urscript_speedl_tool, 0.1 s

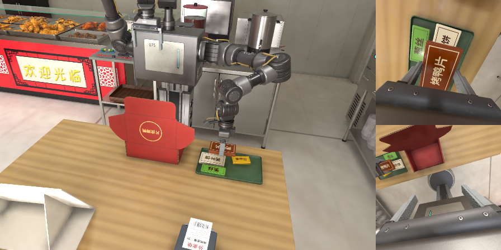R -166 347 1184, 0 100 0, -97 0 25, 110. L 186 740 967, 0 100 0, 20 0 98, 74. Base. Camera 836, 2 54 84, 100 -4 0

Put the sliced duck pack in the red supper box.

speedl(in_tool([0.000, 0.000, 0.000, 0.00, 0.00, 0.00]), a=5) # right
rq_move(0) # right
speedl(in_tool([0.237, 0.062, -0.053, 0.00, 0.00, 0.00]), a=5) # left
rq_move(111) # left
set_base([0.000, 0.000, 0.00])
